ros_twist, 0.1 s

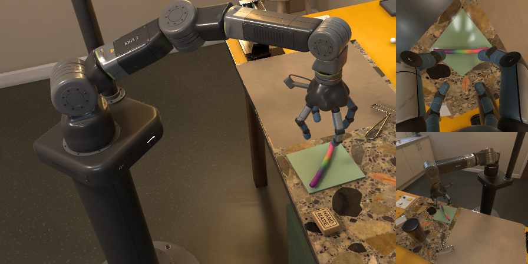R 603 258 893, -1 0 -100, 63 77 -1, 79, tips 0 -48 146, 47 0 146, 0 47 146, -48 0 146. Camera 1001 -632 1720, -52 57 -64, 80 58 -14

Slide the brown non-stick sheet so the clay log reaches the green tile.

finished: true
